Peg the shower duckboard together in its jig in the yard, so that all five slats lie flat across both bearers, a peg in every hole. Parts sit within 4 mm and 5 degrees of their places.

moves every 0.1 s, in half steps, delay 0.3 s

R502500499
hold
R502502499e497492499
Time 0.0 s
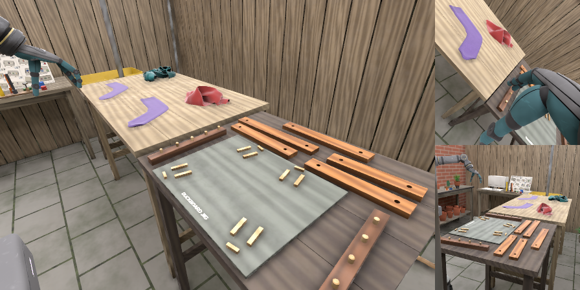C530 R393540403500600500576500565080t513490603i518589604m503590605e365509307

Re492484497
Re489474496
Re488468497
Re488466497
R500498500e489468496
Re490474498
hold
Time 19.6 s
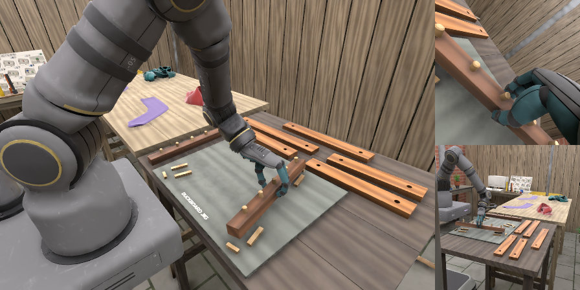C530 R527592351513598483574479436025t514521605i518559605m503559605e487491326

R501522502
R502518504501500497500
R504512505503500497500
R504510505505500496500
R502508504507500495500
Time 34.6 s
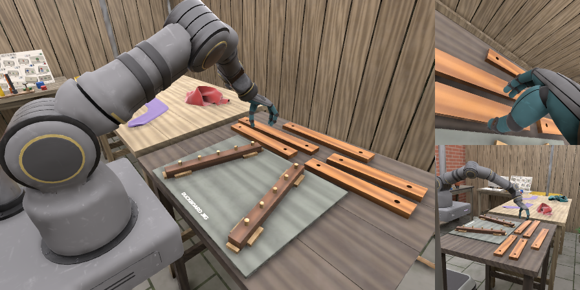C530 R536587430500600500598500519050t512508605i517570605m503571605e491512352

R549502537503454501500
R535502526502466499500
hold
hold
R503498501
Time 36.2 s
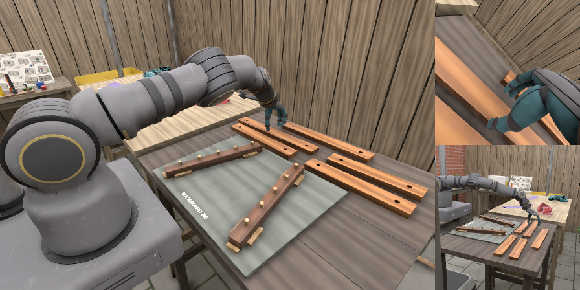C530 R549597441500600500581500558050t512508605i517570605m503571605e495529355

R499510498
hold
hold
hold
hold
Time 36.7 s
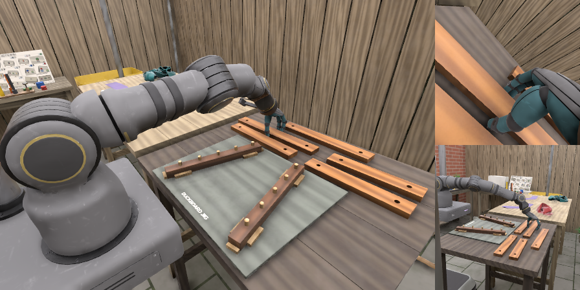C530 R549602441500600500581500558050t512508605i517570605m503571605e495532356

hold
R500498500
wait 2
Rt501504500i500495500m500495500
hold
Rt500504500m500495500
Rt500504500i500495500m500495500
Rt500499500i500495500m500495500
Rt500501500i500499500m501500500
Rt500507499i500498499m500500499
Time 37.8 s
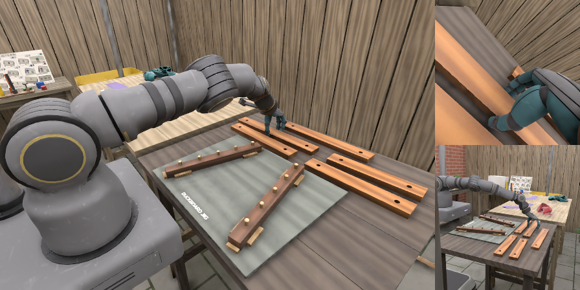C530 R549602441500600500581500558042t513511605i517566605m503566605e495532356

Rt501512498i500496499m500499499
R500478500t501512498i500495499m500497499
R500442500t501511498i500493499m500495499
R495410489i500492499
R485394471t500511499
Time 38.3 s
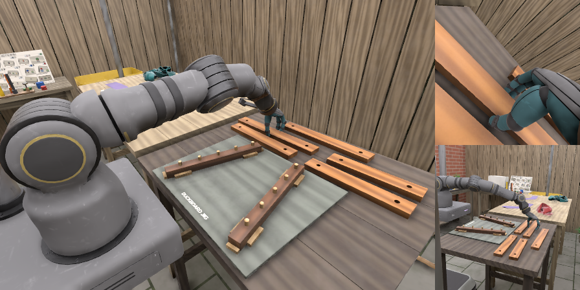C530 R549602441500600500581500558040t513512604i518565605m503565605e495532356

R470410446
R454440415
R442470392
R436490378e491402399
R432500375
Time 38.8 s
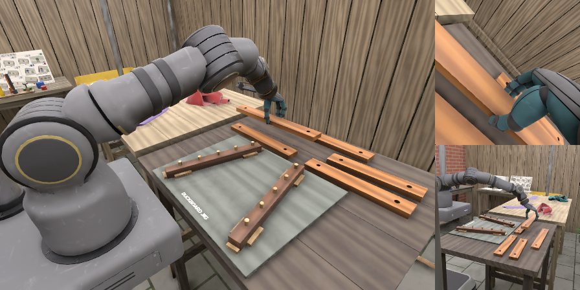C530 R546586436501600500581499558039t513512604i518564605m503565605e496520350

R430504374499502503500
R430506374
R430506374
R432506375e440428432
R432504375e432434438
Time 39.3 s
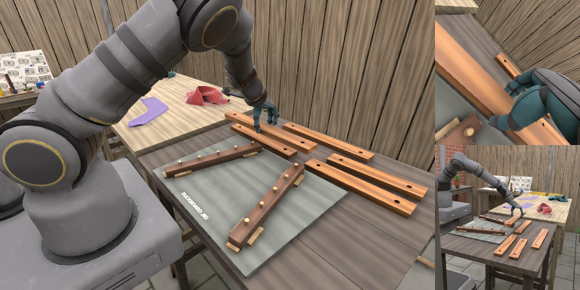C530 R533584412501600501581499558039t513512604i518564605m503565605e494500331

R432504375e424438441
R430504375e414442448
R441506395e424454461
R460506433
hold
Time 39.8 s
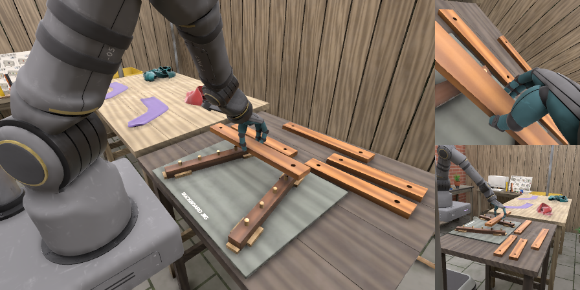C530 R519584387501600500582499558039t513512604i518564605m503565605e481485317

hold
hold
hold
B499500500
B491500500
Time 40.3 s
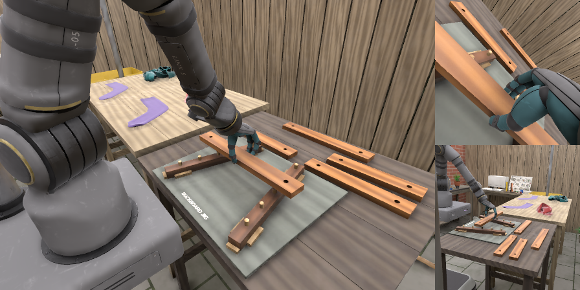C530 R512585376500600500582500558039t512512604i518564605m503565605e471479312

B476500500
B460500500
B450500499
R499498498 B448499499
B454499500
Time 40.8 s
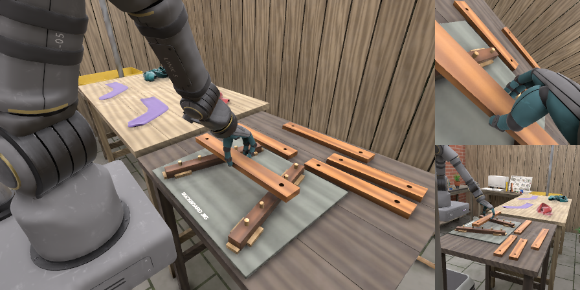C530 R508585373500600500582500558039t512512604i518564605m503565605e468479310

B466500500
B483500500
hold
hold
hold
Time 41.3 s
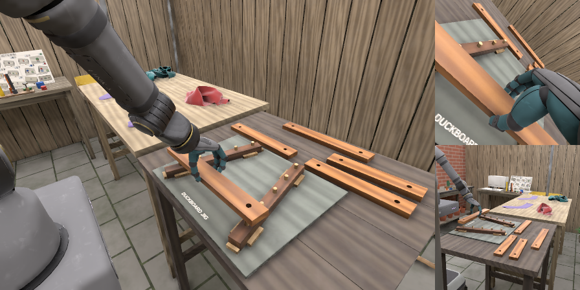C530 R489585359500600500582500557039t512512604i518564605m503565605e449479297

hold
hold
R500516500
R498530501
R499534503500502500500
R499526503
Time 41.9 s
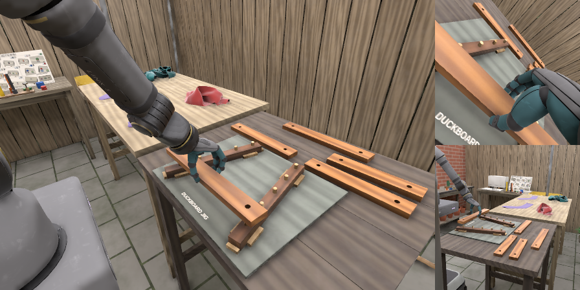C530 R489585360500600500582500557039t512512604i518564605m503565605e448479296

R500516500
R500512500
R500510500
R500510500
hold
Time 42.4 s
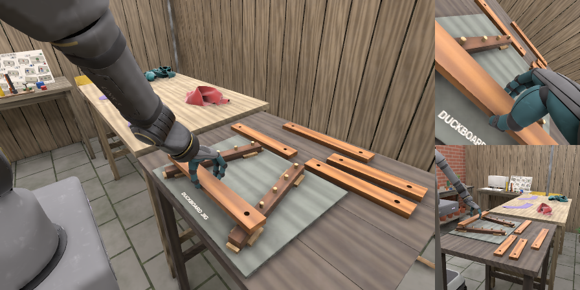C530 R489590360500600500582500557039t512512604i518564605m503565605e455484294

Rt502512499i499493499m500496500
hold
hold
R500502500
R500504500
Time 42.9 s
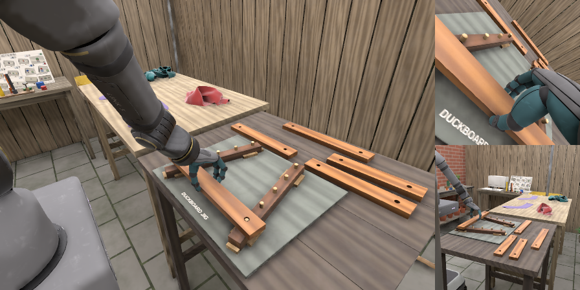C530 R489592360500600500582500557039t513512605i518564605m503565605e458485294

R500508500
R500510500
R500512500
R500514500
hold
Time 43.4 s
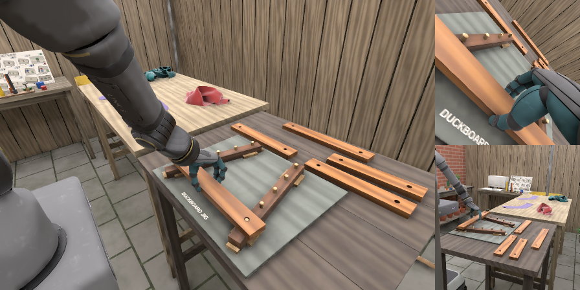C530 R489593360500600500582500557039t513512605i517564605m503565605e458485294

hold
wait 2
R499502498t500511498
hold
R499504498
R500506500
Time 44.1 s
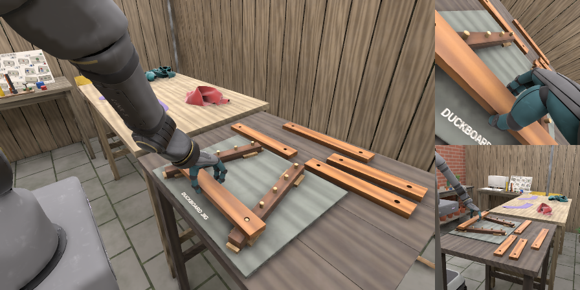C530 R489594360500600500582500557039t513512605i517564605m503565605e460487294

R500508500
R500508500
R500506500
hold
hold
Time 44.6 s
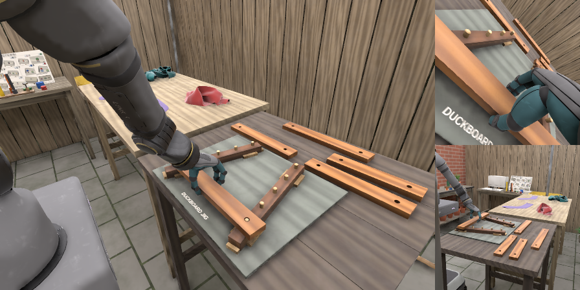C530 R489595360500600500582500557039t513512604i517564605m503565605e461488293

hold
R500502500t500506500i500496500m500498500
Rt500499500i500499500m500499500
Ri500501500m500501500
Rt500499500i500502500m500502500
Rt500499500
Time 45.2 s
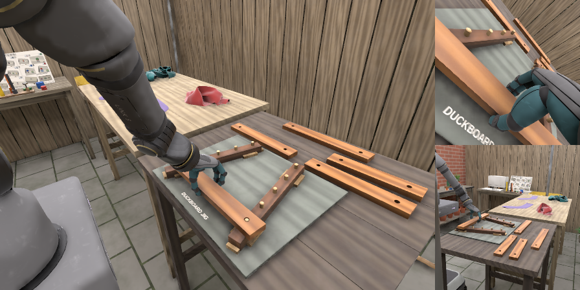C530 R489596360500600500582500557040t513512604i517564605m503565605e462488293

hold
R502496499
R503486501
R505464502i500501500m500501500e464470503
R511436506t500501500e429446513
R532428519e432450523
R563444540e474480531
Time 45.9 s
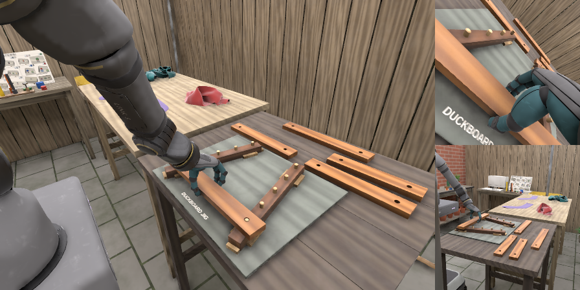C530 R489595360500600500582500557044t512510605i517566605m503567606e461488293

R592470560i501500500
R611492569
R617504573
R617508573e581572530
R619508572e579580531
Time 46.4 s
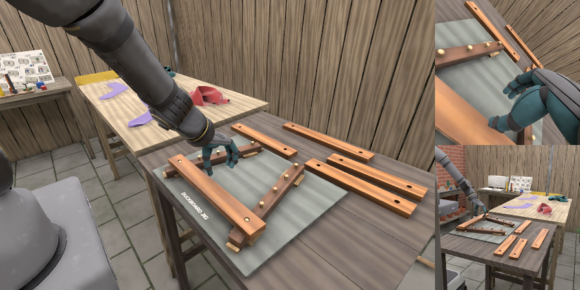C530 R500584366500600500582500557044t513510605i517567605m503568606e454482298

R618508571e573588533
R618510571e568594540
R618510571
R617510573
R617510573
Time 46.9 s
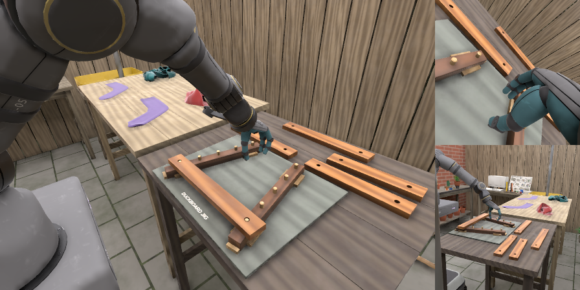C530 R523585381499600500582501557044t513510605i518567605m503568606e470496304

R597510558
R563510534
hold
hold
hold
